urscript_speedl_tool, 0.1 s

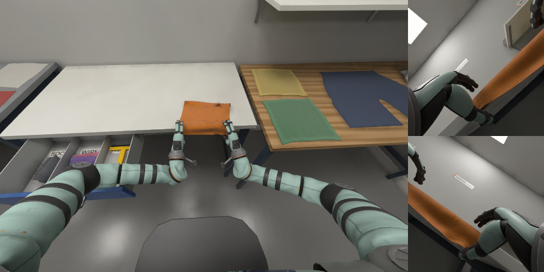R 100 506 389, -33 31 89, -2 -95 32, 64, tips 13 1 105, 18 78 106, 3 78 106. L -99 500 384, -2 32 95, 1 95 -32, 61, tips 13 -2 105, 18 -75 105, 3 -76 105. Base. Head -3 45. Camera 1313, 1 82 57, 100 -1 0

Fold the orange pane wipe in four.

speedl(in_tool([0.002, 0.006, -0.010, 0.00, 0.00, 0.00]), a=5) # right
rq_move(73) # right
set_thumb([0.000, 0.000, 0.000]) # right
set_index([0.000, 0.000, 0.000]) # right
set_middle([0.000, -0.015, 0.000]) # right
speedl(in_tool([-0.008, -0.006, -0.007, 0.00, 0.00, 0.00]), a=5) # left
rq_move(80) # left
set_thumb([0.001, -0.018, 0.000]) # left
set_index([0.000, 0.000, 0.000]) # left
set_middle([0.000, 0.010, 0.000]) # left
set_base([0.000, 0.000, 0.00])
set_head([0.00, 0.00])
